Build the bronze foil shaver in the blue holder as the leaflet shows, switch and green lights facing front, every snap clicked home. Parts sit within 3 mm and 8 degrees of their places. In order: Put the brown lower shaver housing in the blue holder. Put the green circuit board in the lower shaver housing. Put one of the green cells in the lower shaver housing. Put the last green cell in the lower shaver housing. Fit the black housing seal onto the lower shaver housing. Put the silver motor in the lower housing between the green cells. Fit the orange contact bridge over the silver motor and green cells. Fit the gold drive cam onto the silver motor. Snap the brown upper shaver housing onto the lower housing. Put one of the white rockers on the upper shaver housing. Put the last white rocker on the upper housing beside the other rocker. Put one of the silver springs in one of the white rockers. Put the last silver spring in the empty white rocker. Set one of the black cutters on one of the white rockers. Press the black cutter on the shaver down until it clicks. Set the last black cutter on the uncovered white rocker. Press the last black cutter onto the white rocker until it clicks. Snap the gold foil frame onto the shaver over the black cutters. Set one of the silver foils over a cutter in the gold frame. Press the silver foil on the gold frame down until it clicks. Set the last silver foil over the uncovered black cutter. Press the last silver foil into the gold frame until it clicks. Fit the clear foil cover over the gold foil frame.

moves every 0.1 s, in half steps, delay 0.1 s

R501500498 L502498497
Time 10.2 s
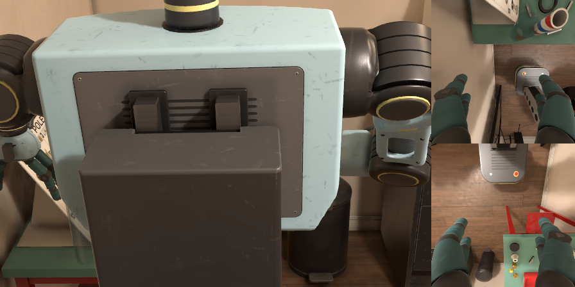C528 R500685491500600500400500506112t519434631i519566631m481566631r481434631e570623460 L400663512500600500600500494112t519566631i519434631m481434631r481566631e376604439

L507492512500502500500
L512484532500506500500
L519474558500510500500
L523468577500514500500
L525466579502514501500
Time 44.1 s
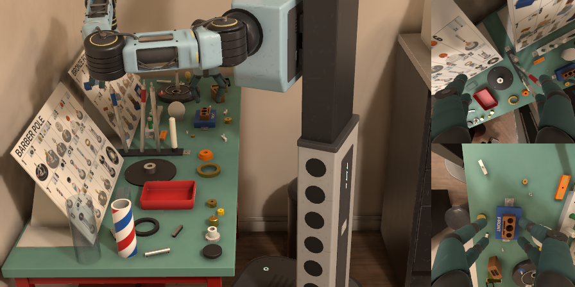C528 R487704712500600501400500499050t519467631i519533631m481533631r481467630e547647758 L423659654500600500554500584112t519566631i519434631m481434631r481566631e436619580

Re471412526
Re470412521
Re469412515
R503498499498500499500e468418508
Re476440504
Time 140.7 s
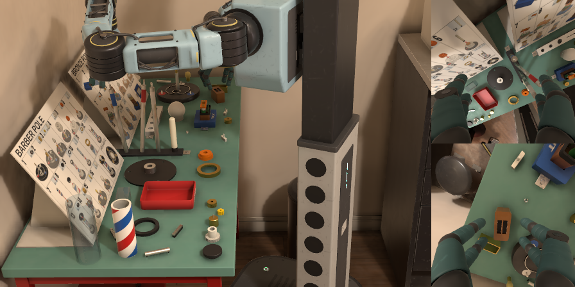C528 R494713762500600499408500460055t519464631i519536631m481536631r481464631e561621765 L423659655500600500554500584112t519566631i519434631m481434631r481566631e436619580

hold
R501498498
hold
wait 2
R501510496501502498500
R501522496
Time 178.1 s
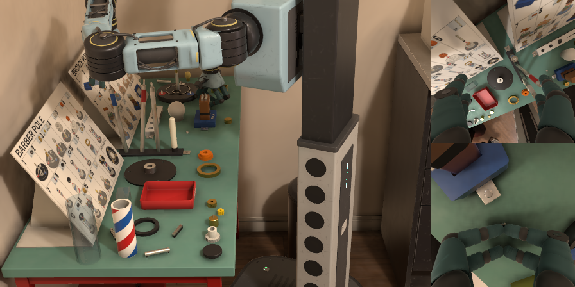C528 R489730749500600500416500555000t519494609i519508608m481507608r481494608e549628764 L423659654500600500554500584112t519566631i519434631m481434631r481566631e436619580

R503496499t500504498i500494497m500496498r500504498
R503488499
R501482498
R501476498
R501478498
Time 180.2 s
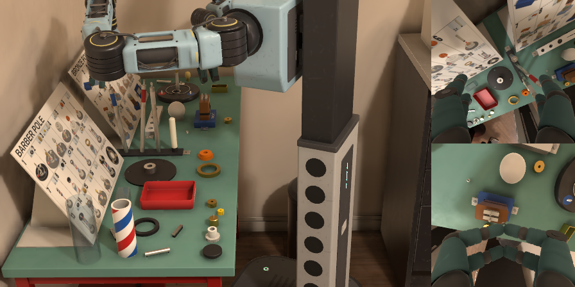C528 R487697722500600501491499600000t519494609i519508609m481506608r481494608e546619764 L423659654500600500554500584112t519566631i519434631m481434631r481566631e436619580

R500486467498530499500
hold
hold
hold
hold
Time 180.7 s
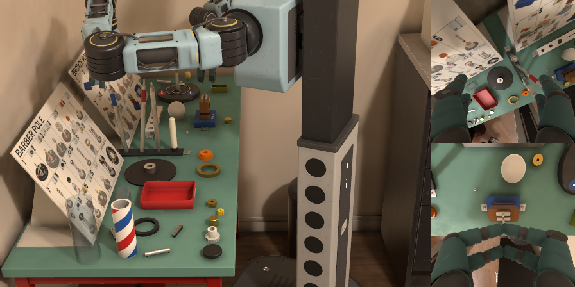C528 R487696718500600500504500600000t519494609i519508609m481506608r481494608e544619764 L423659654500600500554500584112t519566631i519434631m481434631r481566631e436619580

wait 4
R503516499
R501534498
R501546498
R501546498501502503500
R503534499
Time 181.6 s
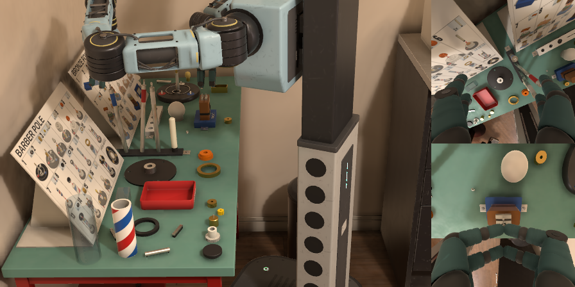C528 R487701718501600500504500600000t519494609i519508609m481506608r481494608e543620763 L423659654500600500554500584112t519566631i519434631m481434631r481566631e436619580

R503522499
R503512499500500500500
R501508498
hold
R501502498
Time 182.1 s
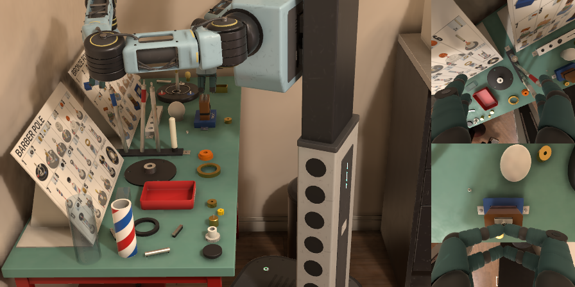C528 R487705718500600500505500600000t519494609i519508609m481506608r481494608e542622763 L423659654500600500554500584112t519566631i519434631m481434631r481566631e436619580

hold
Rt500503498i500494495
hold
hold
R501506498
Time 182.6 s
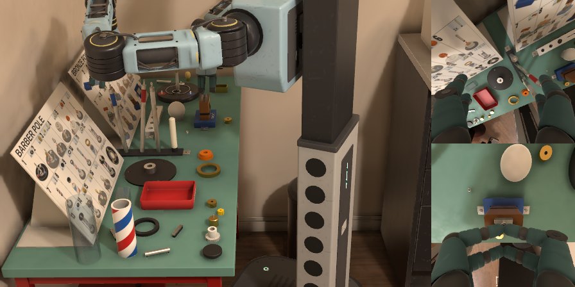C528 R487705718500600500505500600000t519494609i519508609m481506608r481494608e542623763 L423659654500600500554500584112t519566631i519434631m481434631r481566631e436619580

R501510498
R503512499
hold
hold
hold
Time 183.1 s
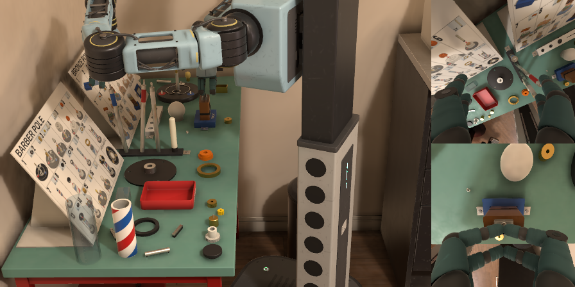C528 R487707718500600500505500600000t519494609i519508608m481506608r481494608e542623763 L423659654500600500554500584112t519566631i519434631m481434631r481566631e436619580

Rt500503498i500496497m500497498r500503498
Rt500501499i500499499m500499499r500501499
Rt500499500i500501500m500501500r500499500
Rt500496500i500504500m500503500r500497500
Rt500494500i500506500m500505500r500495500
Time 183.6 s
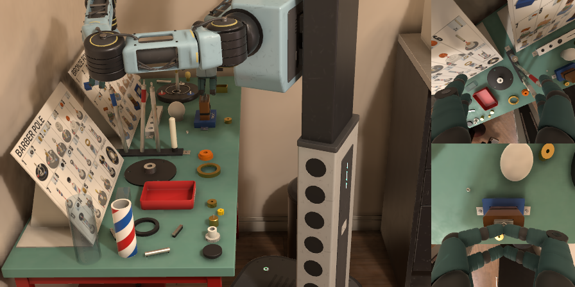C528 R487707718500600500505500600000t519493609i519509608m481508608r481493609e542623763 L423659654500600500554500584112t519566631i519434631m481434631r481566631e436619580

Rt500491500i500507501m500507500r500493500
R501498498t500494500i500504501
Rt500497500
Ri500501500r500498500
hold
R501498498
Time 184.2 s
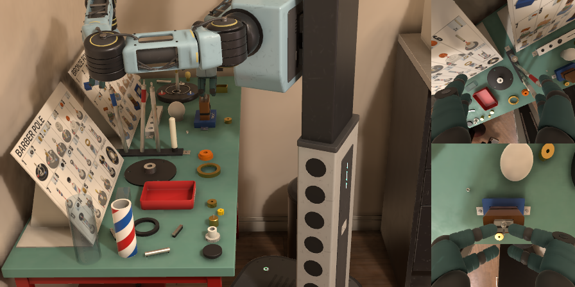C528 R487707718500600500505500600014t519485609i519515609m481514609r481486609e542623763 L423659654500600500554500584112t519566631i519434631m481434631r481566631e436619580

R501488498
R501480498
R503480499
hold
hold
R500498500
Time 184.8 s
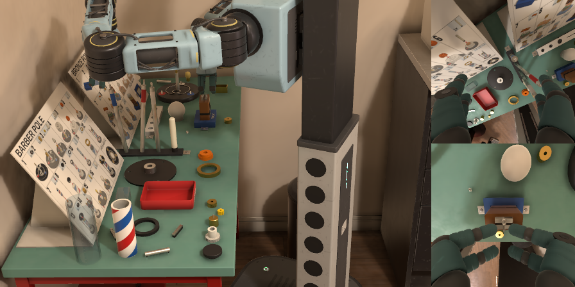C528 R487704718500600500505500600014t519485609i519515609m481515609r481485609e542622763 L423659654500600500554500584112t519566631i519434631m481434631r481566631e436619580

hold
hold
hold
hold
R499498494500480500500t500498499i500502500m500503500r500498500
R497498491500456500500
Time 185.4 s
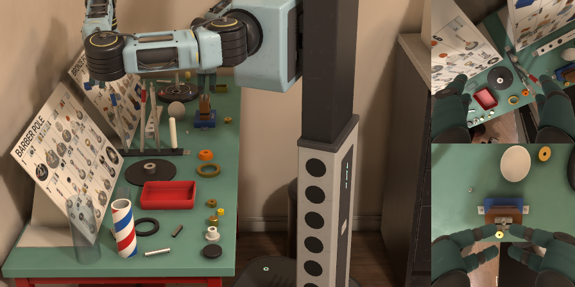C528 R487704718500600500505500600014t519485609i519515609m481515609r481485609e542622763 L423659654500600500554500584112t519566631i519434631m481434631r481566631e436619580

R491496485502424501500t500499500e479492496
R488496482502400501500e471486493
R485496478500384500500e468488491
R484496477500378500500e468490491
R485496476500374500500e466488490
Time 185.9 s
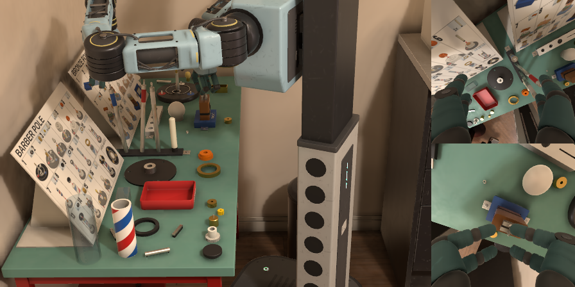C528 R484704715500600500450500586017t519483609i519517609m481517609r481484609e537620762 L423659654500600500554500584112t519566631i519434631m481434631r481566631e436618580

R485496476500374500500
R484494477500374500500
R485494476500374500500
R484494477500372500500e470492488
R485496476500372500500e468486486
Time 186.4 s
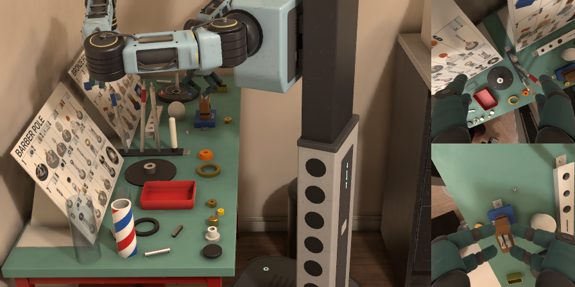C528 R481703710500600500402500518017t519483609i519517609m481517609r481483609e531619760 L423659654500600500554500584112t519566631i519434631m481434631r481566631e436619580

R485496476500372500500
R485498476500374500500
R485500476500374500500
R484502477500374500500e467494481
R484504477500372500500e465492480
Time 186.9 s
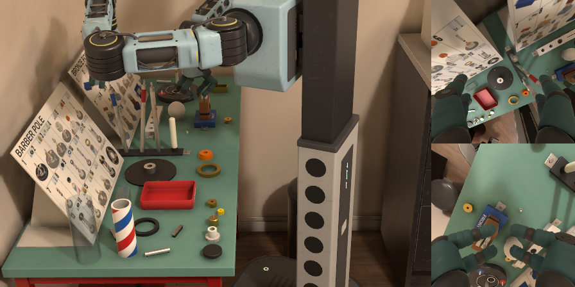C528 R477702706500600500423500436017t519483609i519517609m481517609r481483609e525617757 L423659654500600500554500584112t519566631i519434631m481434631r481566631e436619580

R484506477500372500500
R485506476500372500500
R485510476500374500500
R485518476502372501500e468502479
R484528477502372501500e468508479
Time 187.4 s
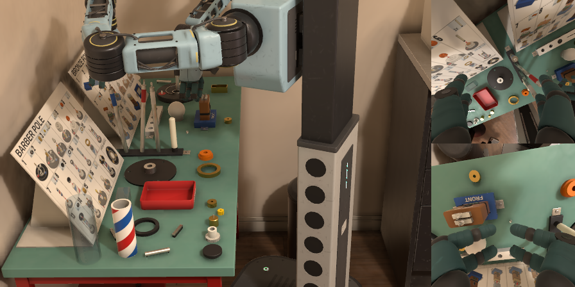C528 R474704701500600500499500400017t519483609i519517609m481517609r481483609e519617753 L423659654500600500554500584112t519566631i519434631m481434631r481566631e436619580

R484540477500372500500e464512474
R485548476500374500500e465520473
R486556477500374500500e463524469
R486556477499376502500e464526467
R487552480499384502500
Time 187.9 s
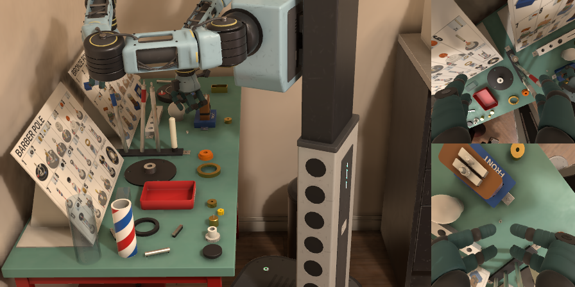C528 R470713697501600500576500435017t519483609i519517609m481517609r481483609e512620747 L423659654500600500554500584112t519566631i519434631m481434631r481566631e436619580

R489546481499396502500
R490536486499418502500
R495526490501440503500
R497516493501464503500
hold
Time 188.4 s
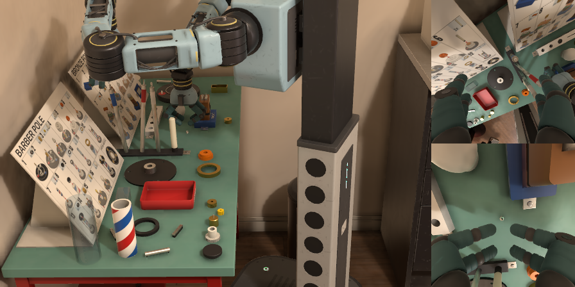C528 R468721694500600500600500491017t519483609i519517609m481517609r481483609e508624743 L423659654500600500554500584112t519566631i519434631m481434631r481566631e436618580

R501502498
hold
hold
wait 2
R503518499
R506536499
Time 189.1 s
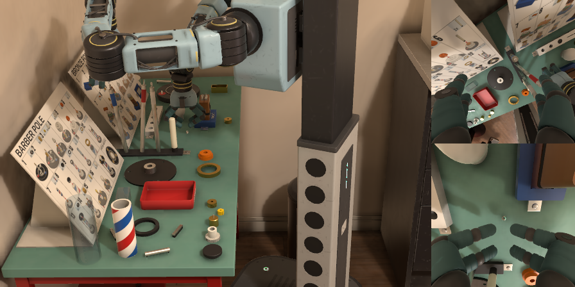C528 R468722693499600500600501495017t519483609i519517609m481517609r481483609e508624743 L423659654500600500554500584112t519566631i519434631m481434631r481566631e436618580

R506548499
R503546499500502500500
R503532499
R503518499
R503506499500500500500
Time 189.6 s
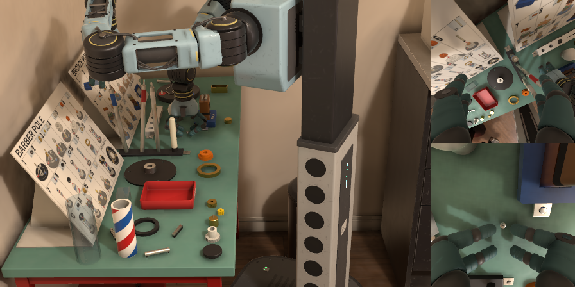C528 R468730693500600500600500495017t519483609i519517609m481517609r481483609e507629741 L423659654500600500554500584112t519566631i519434631m481434631r481566631e436618580

hold
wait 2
Rt500505500i500495500m500495500r500505500
hold
Rt500505500i500495500
Rt500505500i500495500m500495500r500505500
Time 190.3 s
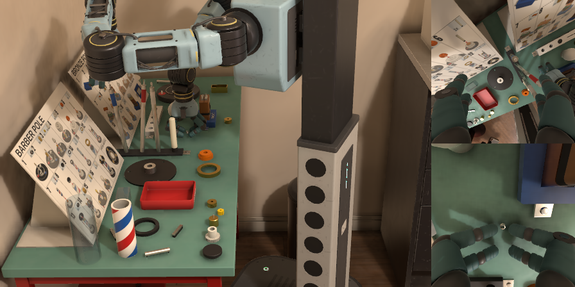C528 R468730693500600500600500495009t519488609i519513609m481514609r481487609e507629741 L423659654500600500554500584112t519566631i519434631m481434631r481566631e436618580

Rt500505500i500495500m500495500r500505500
Rt500505500i500495500r500505500
Rt500505500i500495500m500495500r500505500
Rt500499500i500501500m500495500r500504500
Rt500500499i500499499m500499500r500500501
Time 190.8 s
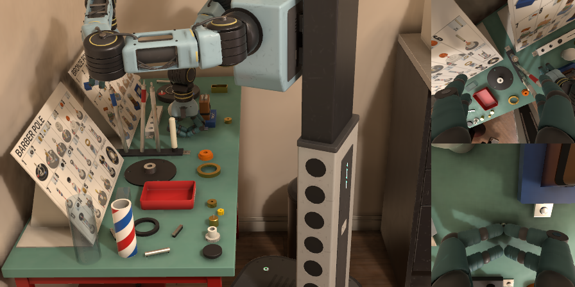C528 R468730693500600500600500495000t519494610i519508609m481508609r481493609e507629741 L423659654500600500554500584112t519566631i519434631m481434631r481566631e436618580

Rt500503498i500496498m500498498r500502498
Rt500504498i500495498m500497497r500504497
Ri500495497m500496497
Rt500504498i500494497r500504497
hold
R502500501
R502494501
R502486501
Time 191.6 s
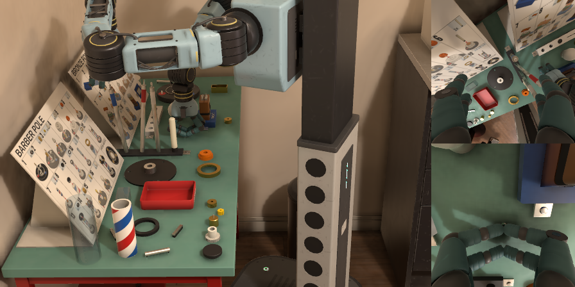C528 R468730693500600500600500495000t519494609i519508609m481507608r481494608e507629741 L423659654500600500554500584112t519566631i519434631m481434631r481566631e436618580

R502478501
R503476499
R503482499e497486501
hold
hold
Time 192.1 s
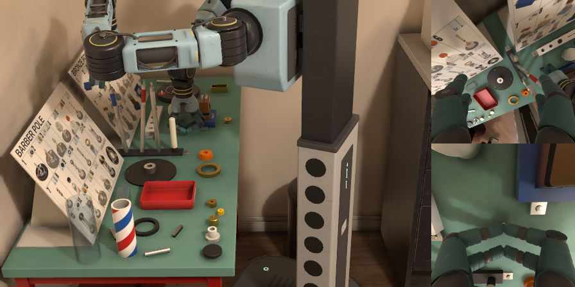C528 R468726693500600500600500495000t519494609i519508610m481507608r481494608e507627742 L423659654500600500554500584112t519566631i519434631m481434631r481566631e436619580

hold
R503498499
hold
R505488503500508500500
R507472512500520500500
R512446522500540500500
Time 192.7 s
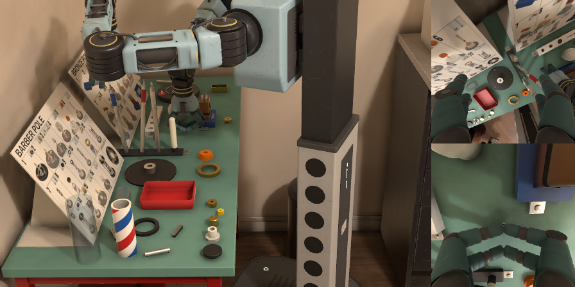C528 R469725694500600500600500491000t519494609i519508610m481507608r481494608e507626743 L423659654500600500554500584112t519566631i519434631m481434631r481566631e436619580

R518420535500560500500
R523400546500578500500
R524390551500588500500e563436553
R528398556500598500500
R528416559500606500500
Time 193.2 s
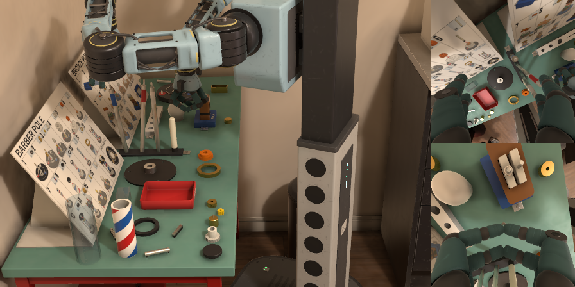C528 R472707702499600500583501445000t519494609i519508610m481507608r481495608e518615752 L423659654500600500554500584112t519566631i519434631m481434631r481566631e436619580

R531438563499612497500
R531456563499614497500e566482534
R529468562499608497500e561486528
R526476555501598498500
R523482546501580498500i500494495
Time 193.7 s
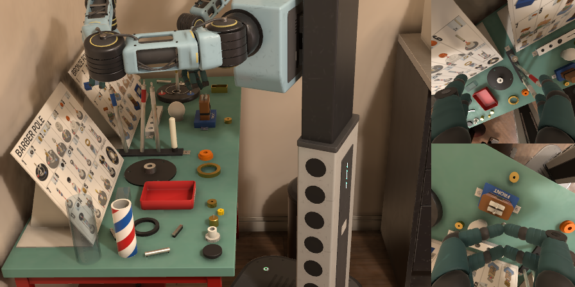C528 R477697714499600500524500403000t519494609i519508610m481507608r481495608e531611759 L423659654500600500554500584112t519566631i519434631m481434631r481566631e436619580

R519486534501562498500
R513490520500540500500
R508494510500522500500
hold
hold
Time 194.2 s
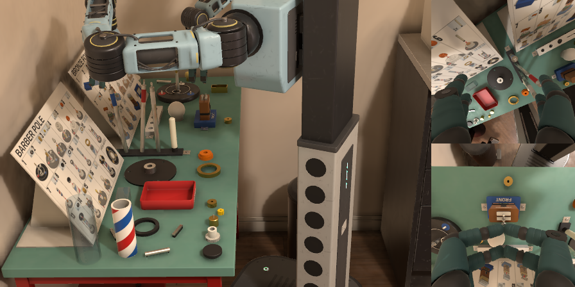C528 R480696719500600500496500400000t519494609i519508610m481507608r481495608e536611761 L423659654500600500554500584112t519566631i519434631m481434631r481566631e436619580

hold
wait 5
R501510498
R501522498
R503534499
R503538499
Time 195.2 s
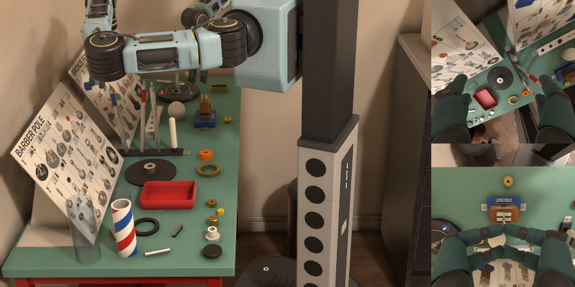C528 R480697719500600500495500400000t519494609i519508610m481507608r481495608e536612761 L423659654500600500554500584112t519566631i519434631m481434631r481566631e436619580

R501534498
R501528498
R501520498
R503514499
R503510499
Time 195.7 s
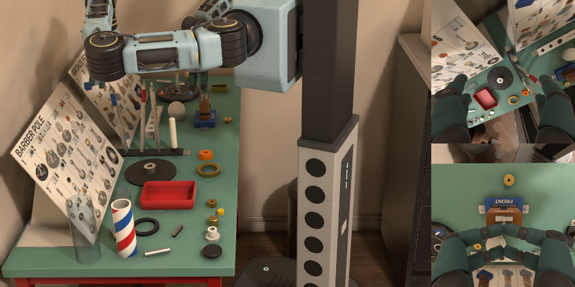C528 R480704719500600500495500400000t519494609i519508610m481507608r481495608e534615761 L423659654500600500554500584112t519566631i519434631m481434631r481566631e436619580

R503508499
hold
hold
hold
hold
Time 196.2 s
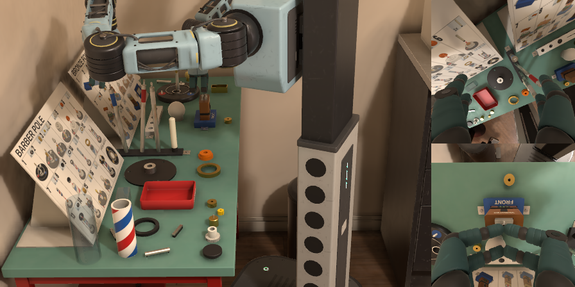C528 R480705719500600500495500400000t519494609i519508610m481507608r481495608e534615761 L423659654500600500554500584112t519566631i519434631m481434631r481566631e436619580

R501506498
R501512498
hold
hold
R503502499
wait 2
